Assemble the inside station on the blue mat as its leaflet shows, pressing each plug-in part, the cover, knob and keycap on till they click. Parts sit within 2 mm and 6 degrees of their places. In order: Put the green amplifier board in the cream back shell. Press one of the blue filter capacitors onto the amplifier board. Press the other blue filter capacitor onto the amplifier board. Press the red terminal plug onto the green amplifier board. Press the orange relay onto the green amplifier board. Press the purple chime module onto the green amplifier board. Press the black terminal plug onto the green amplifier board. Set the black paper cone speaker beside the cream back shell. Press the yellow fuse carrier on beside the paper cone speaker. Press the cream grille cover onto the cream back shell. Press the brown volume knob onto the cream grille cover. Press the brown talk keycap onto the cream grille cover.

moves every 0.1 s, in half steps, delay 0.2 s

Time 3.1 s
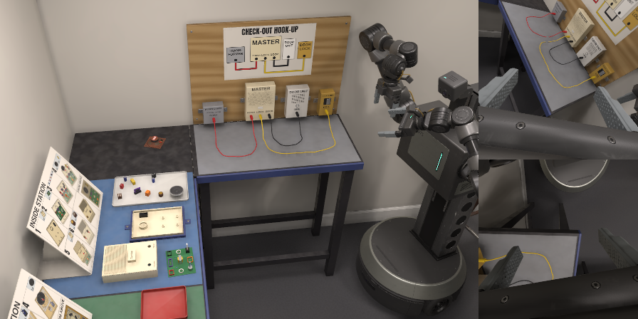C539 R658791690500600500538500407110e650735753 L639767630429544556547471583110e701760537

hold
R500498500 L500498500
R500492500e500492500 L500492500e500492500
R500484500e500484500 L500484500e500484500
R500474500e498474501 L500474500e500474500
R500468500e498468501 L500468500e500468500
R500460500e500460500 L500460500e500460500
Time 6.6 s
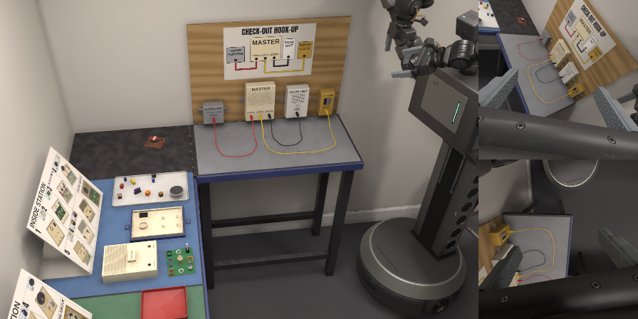C539 R658725690500600500538500407110e652669753 L639701630429544556547471583110e701694537

R500456500e500456500 L500456500e500456500
R500456500e498456501 L502458499e500456500
R501460502e493458500 L502462499e499458498
R501468502e487464501 L500468500e498462497
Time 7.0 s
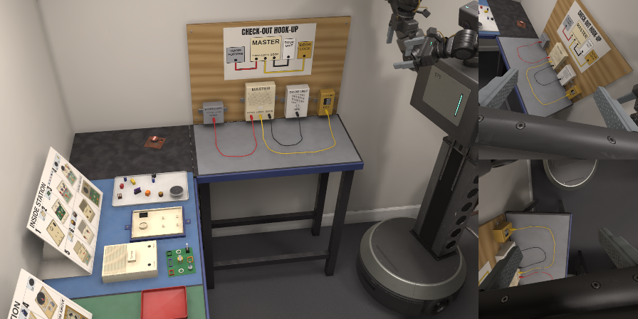C539 R658716690500600500538500407110e652660753 L639692630429544556547471583110e701686537

R500478500e491474501 L500476500e499472498
R499486498e498484501 L498484501e500482500
R500492500e502492499
L500496500
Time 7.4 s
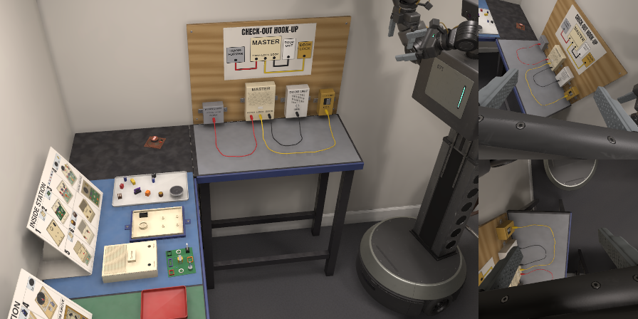C539 R658710690500600500538500407110e650654753 L639686630429544556547471583110e701680537

hold
hold
hold
B500500503
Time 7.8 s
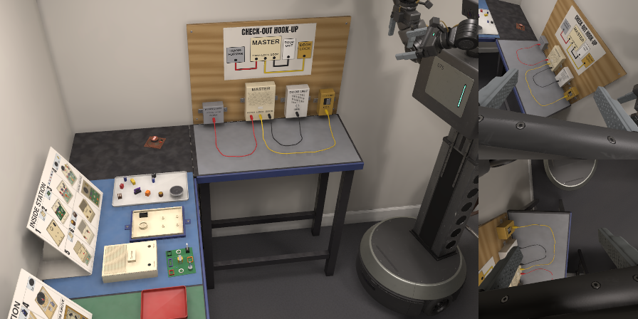C539 R658710690500600500538500407110e650654753 L639686630429544556547471583110e701679537

B500500511
B500500523
R501500497 B500500536
B500500547
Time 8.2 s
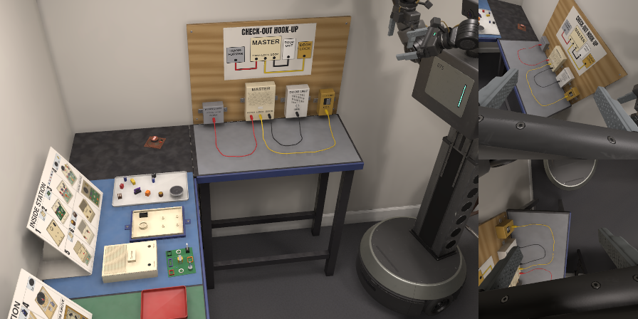C539 R657710688500600500540500409110e648654751 L640686628428544553545471585110e705679536

L503500493 B500500557
R502498496 B500500567
B500500574
B500500578
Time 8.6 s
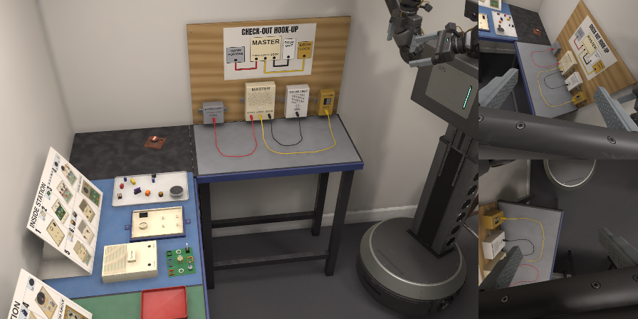C539 R655710676500600500554500416110e636654736 L648686613420544542531471590110e726679533

R500500500 B500500582
B500500582
B500500581
B500500579
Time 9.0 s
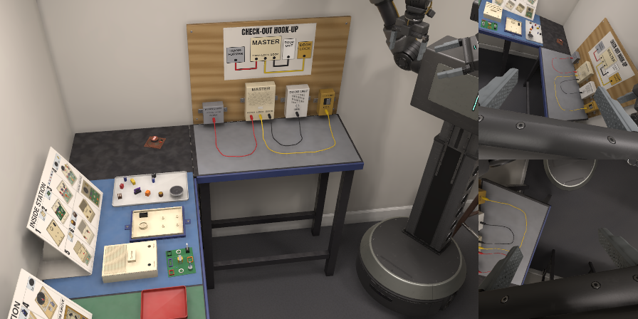C539 R656710657500600500572500430110e624654712 L663686595413544523510471595110e757679534

L501498502 B500500575
B500500567
B500500559
B500500550
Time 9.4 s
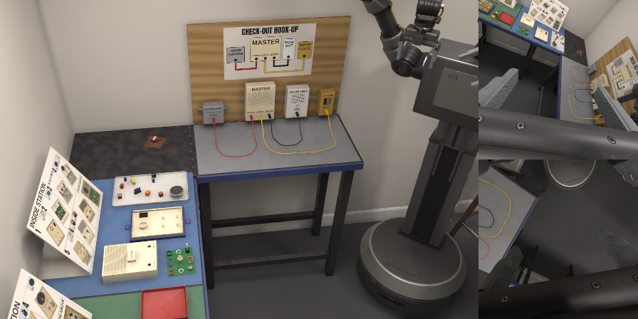C539 R660710642500600500584500445110e618654693 L679686582410544506492471595110e780679540

L497500502 B500500539
B500500527
R498500504 L497500502 B500500514
L497500502 B501500503
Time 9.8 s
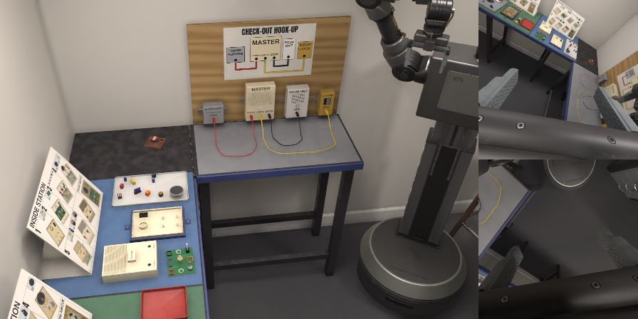C539 R665710632500600500591500458110e616654674 L692686576410544493478471593110e800679549

B505500495
B511500490
B518500486
L496502493 B524500482
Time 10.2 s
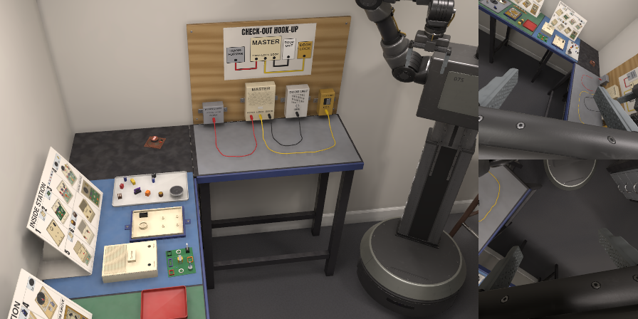C539 R664710632500600500591500458110e616654673 L691685575410544493478471593110e800679549

B529499478
B534499473
B539499470
B545499466
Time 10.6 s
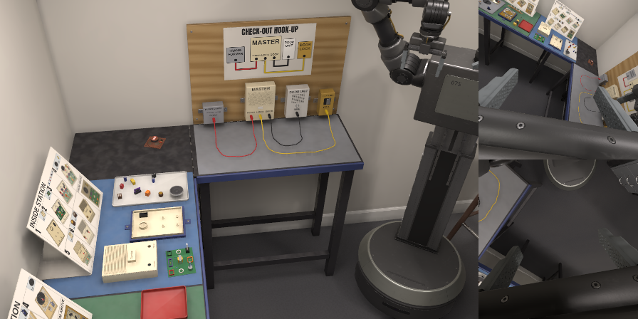C539 R657710625500600500588500452110e610654670 L680686567410544499484471594110e786679533

L497500499 B550498462
B554498458
R495500496 B558498456
B563497453
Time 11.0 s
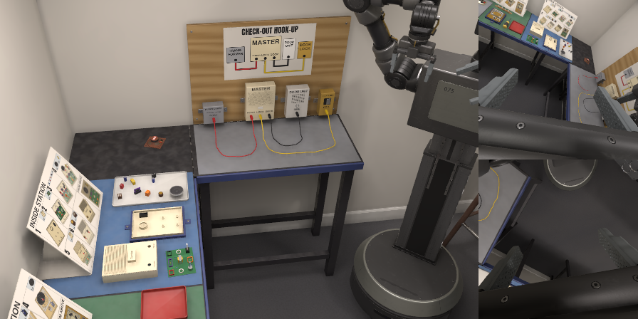C539 R643710617500600500582500443110e602654665 L660685556410544508494471595110e762679511

B565497450
L497500502 B569497448
B572496447
B575496444
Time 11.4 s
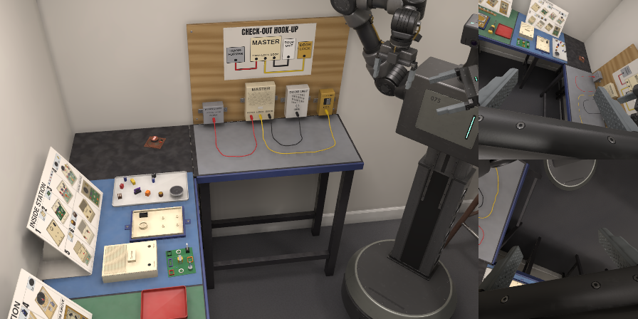C539 R627710608500600500575500433110e593654662 L636685546412544519506471595110e737679492

L495502499 B576496443
B578496442
B578495440
B578496441
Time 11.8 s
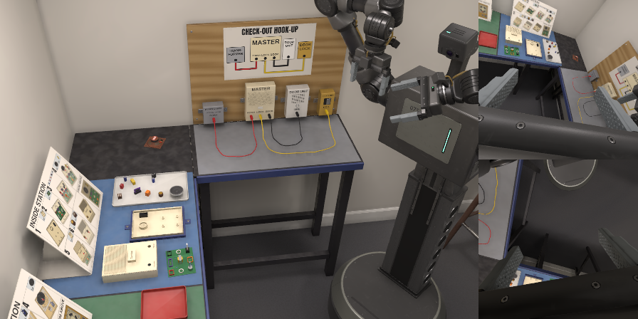C539 R600710598500600500561500421110e575654657 L597686535417544535523471593110e681679462

R501500506 B580495441
B579496441
B578495441
B576496443
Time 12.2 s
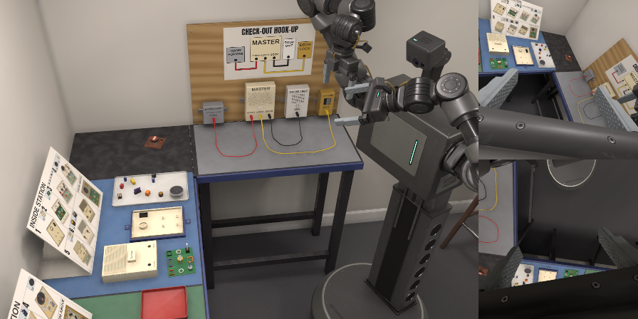C539 R574710595500600500547500412110e560654657 L561686533424544549539471587110e631679446

B574496444
B573496446
B571496447
B568496450
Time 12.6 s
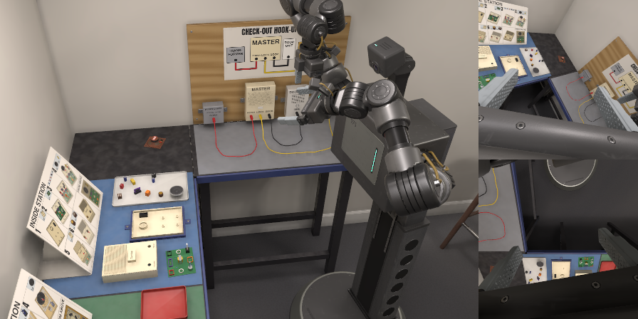C539 R551710594500600500534500406110e548654658 L529686535432544559551471581110e593679440

B563497453
B561497455
B556497459
B553497460
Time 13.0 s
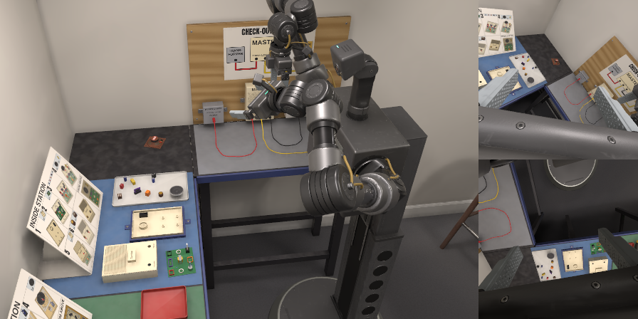C539 R526710598500600500518500402110e532654662 L495686544442544569563470572110e537679440

B547498466
B542498470
B537498474
B531499478
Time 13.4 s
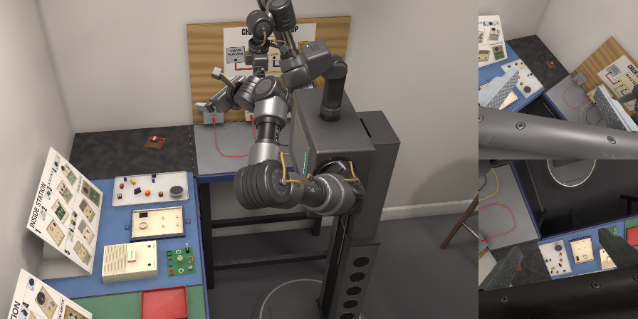C539 R511710604500600500507500400110e524654666 L474686553450544575571471564110e504679445

B526499484
R503498498 L505498497 B520499487
B515499490
B509499495
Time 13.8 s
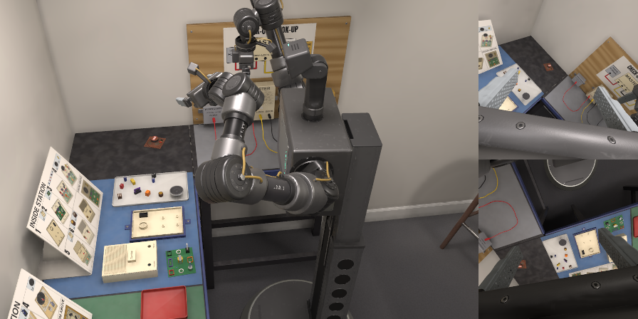C539 R502710607500600500501500400110e519654668 L463686558455544578574471560110e486679449

hold
hold
hold
R503500501
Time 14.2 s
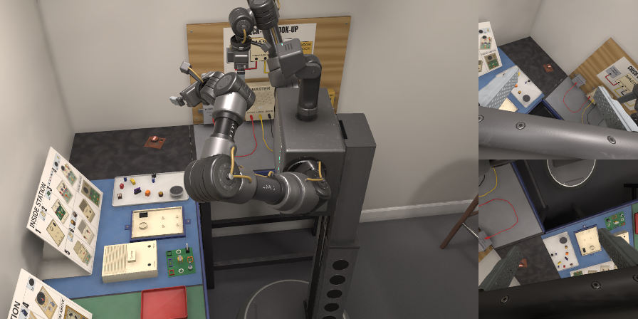C539 R500710607500600500501500400110e517654668 L460686558455544578575471560110e484679449

hold
hold
hold
hold
